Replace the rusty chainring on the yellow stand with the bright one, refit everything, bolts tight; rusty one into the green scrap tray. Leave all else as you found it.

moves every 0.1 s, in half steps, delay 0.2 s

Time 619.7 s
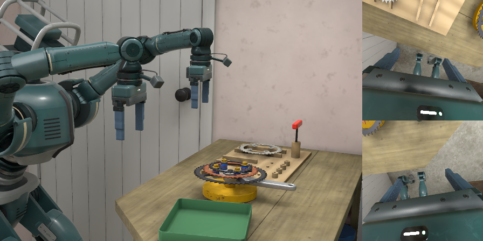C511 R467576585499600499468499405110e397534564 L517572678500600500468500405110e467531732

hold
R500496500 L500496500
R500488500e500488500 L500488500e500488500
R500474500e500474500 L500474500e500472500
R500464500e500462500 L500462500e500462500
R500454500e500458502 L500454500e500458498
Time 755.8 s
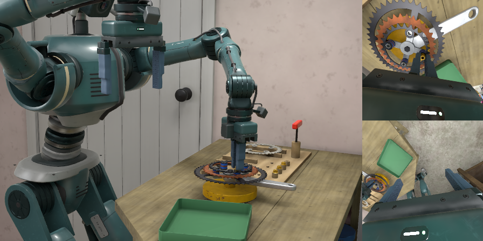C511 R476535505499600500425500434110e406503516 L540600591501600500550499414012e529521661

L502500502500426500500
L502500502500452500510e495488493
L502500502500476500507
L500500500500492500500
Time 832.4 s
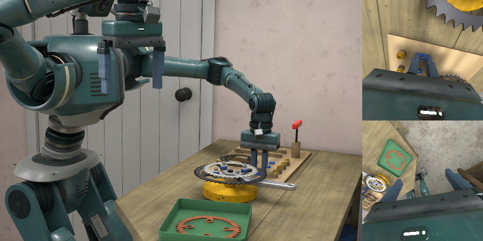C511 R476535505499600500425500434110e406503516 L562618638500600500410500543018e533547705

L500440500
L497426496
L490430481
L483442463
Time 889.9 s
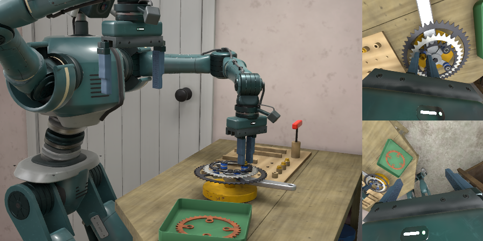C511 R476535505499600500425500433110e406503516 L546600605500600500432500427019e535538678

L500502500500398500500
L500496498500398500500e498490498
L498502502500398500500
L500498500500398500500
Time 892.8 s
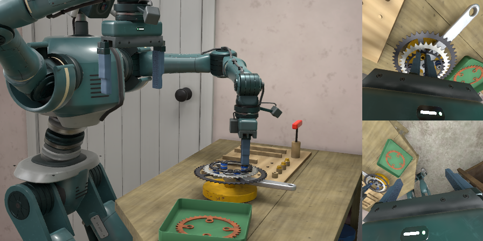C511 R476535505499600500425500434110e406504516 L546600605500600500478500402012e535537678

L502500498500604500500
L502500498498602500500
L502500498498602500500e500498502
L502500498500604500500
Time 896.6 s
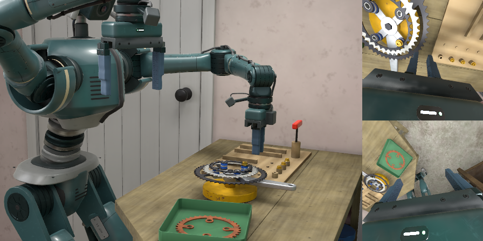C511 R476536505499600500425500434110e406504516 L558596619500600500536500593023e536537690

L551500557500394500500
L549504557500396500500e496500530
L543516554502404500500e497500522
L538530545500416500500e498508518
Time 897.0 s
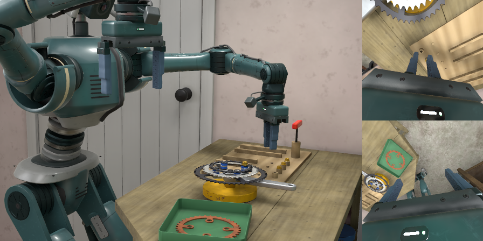C511 R476535505499600500425500434110e406504516 L571596634500600500447500585023e535537700

L526550530500442500500
L514562518500468500500
L505554507
L502534502500498500500
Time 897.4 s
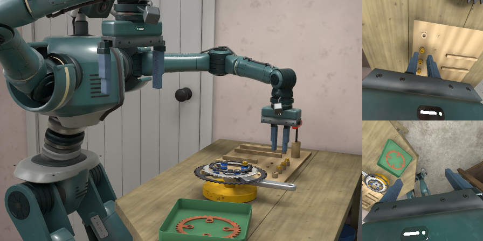C511 R476535505499600500425500434110e406503516 L577604643500600500411500546023e534541703

L500514500
L500504500
hold
hold
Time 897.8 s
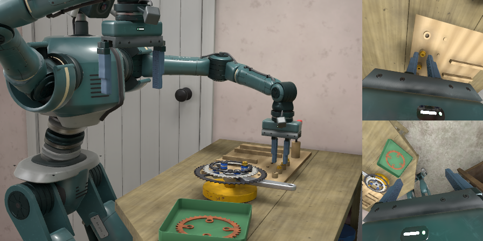C511 R476535505499600500425500434110e406503516 L578611644500600500410500543023e534543703

L500506500500500500497
L500514500
L500518500
L500516500
L498510500500500498500
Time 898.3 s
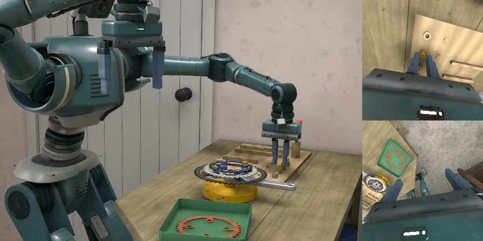C511 R476535505499600500425500434110e406503516 L578612643500600500410500543020e534544702

hold
L500500500
L502500500500500500490
hold
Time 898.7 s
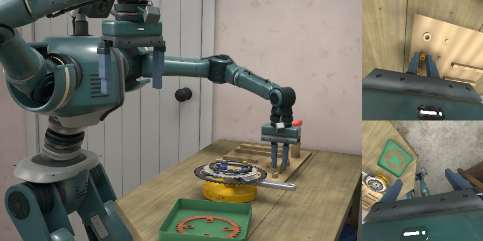C511 R476535505499600500425500434110e406503516 L578614643501600500410500543020e534545703

hold
L498500500500500500496
hold
hold
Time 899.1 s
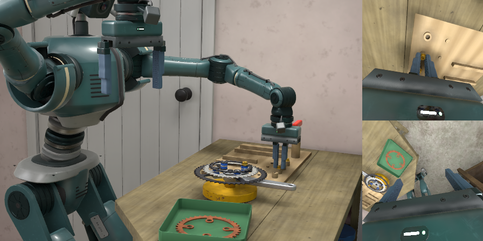C511 R476535505499600500425500434110e406503516 L578614643501600500410500543012e534545702

hold
hold
L502490500
L502478500
L500464500
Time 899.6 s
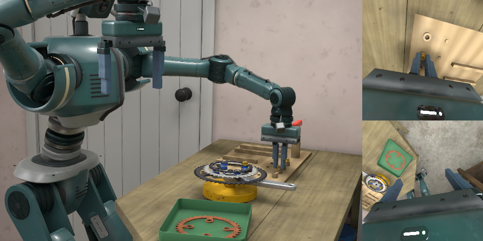C511 R476535505499600500425500434110e406503516 L578614643500600500410500543012e534545703

L498454500
L498438500502496500500e502470502
L493430495502488500500e500462498
L480440481500468500500
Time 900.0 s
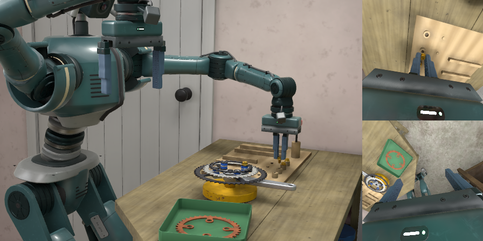C511 R476535505499600500425500433110e406503516 L578603643501600501409500542012e534540704

L466458469500444502500
L451476457500420502500
L442492450500404500500
L438498447500396500500e503490478
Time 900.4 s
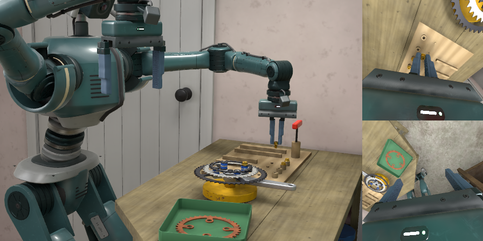C511 R476535505499600500425500434110e406504516 L571593637500600501400500503012e534535702

L436500447500396500500e504488470
L437500445500396500500e504494466
L439502445500394500500e503494464
L438502447498394500500e501490462
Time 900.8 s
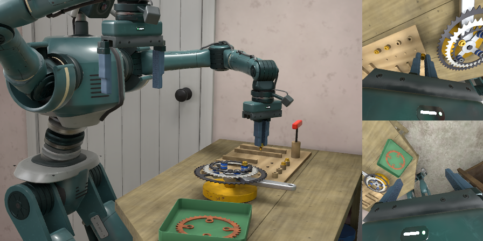C511 R476535505499600500425500434110e406503516 L557593625501600501427501432012e535534696

L436500447498396500500
L437498445500396502500
L439500445500394502500
L438500447500394500500
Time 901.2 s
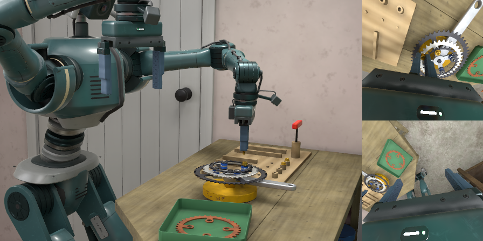C511 R476535505499600500425500434110e406504516 L543593613500600501497501400012e535532686

L440500448500398500500e494488451
L446500452500408500500e492486451
L457502462500424500500
L471506476500448500500
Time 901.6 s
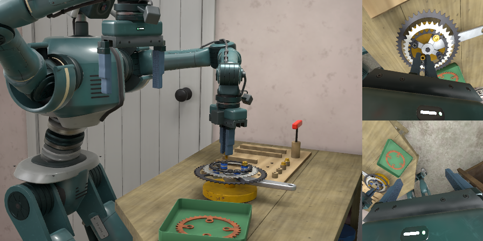C511 R476535505499600500425500433110e406504516 L532593602500600501561501420012e535531678

L484506486498470500500
hold
L498502500500498500500
hold
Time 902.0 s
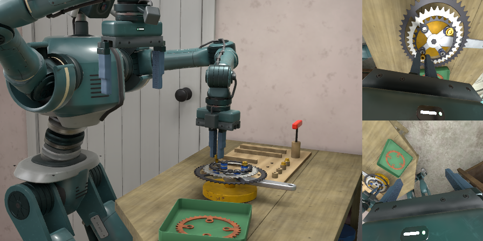C511 R476535505499600500425500434110e406504516 L526594597500600500584500445012e533530671

hold
L500508500500498500500
L500514498500496500500
L500514498500496500500
L500510500
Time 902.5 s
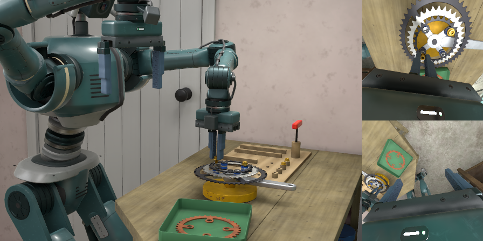C511 R476535505499600500425500434110e406503516 L526595597500600500584500446012e533531671

L500508500498498500500
L500506500
L500506500
L500508500
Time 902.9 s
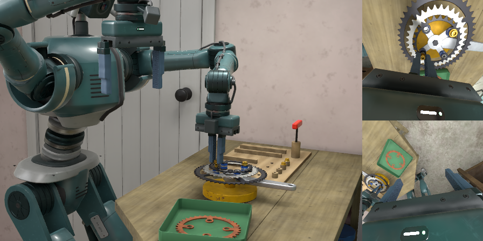C511 R476535505499600500425500434110e406503516 L526598597500600499586500448012e534532671

L500510500
L500510500
hold
hold
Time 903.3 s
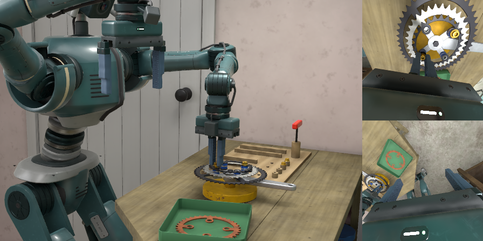C511 R476535505499600500425500434110e406503516 L526600597500600499586500448012e534533671

L500502500500516500500
L500502500500534498500
L500502500500560498500e500500500
L500502500500584500500
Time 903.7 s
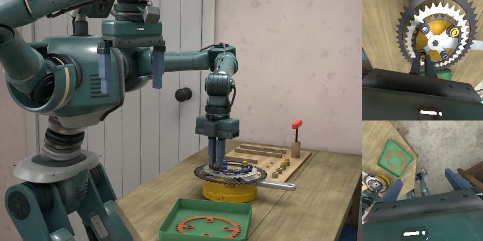C511 R476535505499600500425500434110e406503516 L526600597500600500579499438012e534534671

L500502500500596500500
L500502500500602500500e500502500
L500502500500604500500
L500502500500602500500
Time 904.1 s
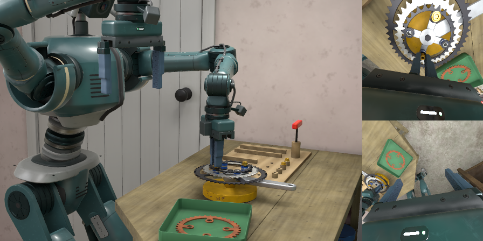C511 R476535505499600500425500434110e406503516 L526600597500600500531499405012e534534671

L500502500500602500500e500502500
L500502500500602500500
L500502498500602498500
L500502498500602500500
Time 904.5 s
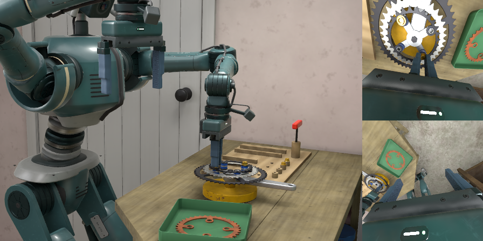C511 R476535505499600500425500434110e406503516 L526600597500600500455500411012e534535671

L500502498500604500500e500502500
L500502498500604500500
L500502498500602500500
L500502498498602500500e500500500
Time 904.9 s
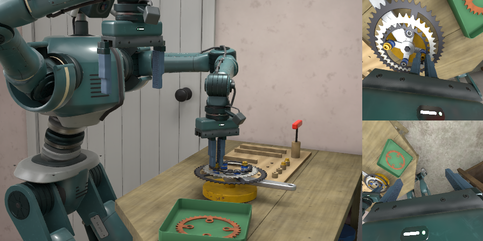C511 R476535505499600500425500434110e406503516 L526600597500600500405500469012e534536671

L500502498498602500500
L500502498500602500500
L500502498500602500500
L500502498498604500500e500498500
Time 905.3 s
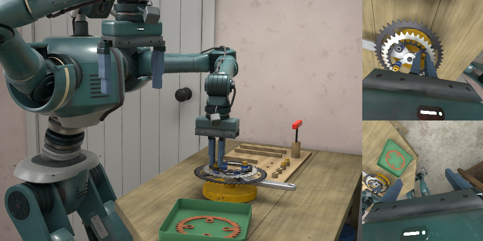C511 R476535505499600500425500434110e406504516 L526600598500600500415500553012e534537671

L500502498498604500500
L500500498500602500500
L498500498500602500500
L498500498498602500500e500500500
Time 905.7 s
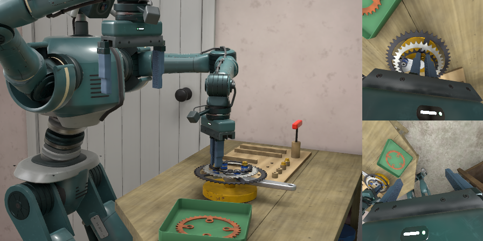C511 R476535505499600500425500434110e406504516 L526600597500600500467500595012e534536671

L498500498498602500500
L498500500500602500500
L500500500500604500500
L500500500500602500500e500500500
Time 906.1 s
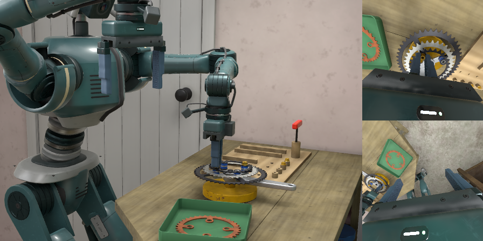C511 R476535505499600500425500434110e406504516 L526600597500600500551500586012e534538671

L500500500500600500500
L500500500500592500500
L500500500500570500500
L500500500500546500510e500498500
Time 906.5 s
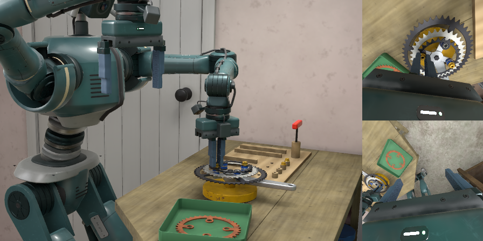C511 R476535505499600500425500434110e406503516 L526600597500600500596500528012e534538671

L500500500500522500508
hold
hold
L500500500500498500500
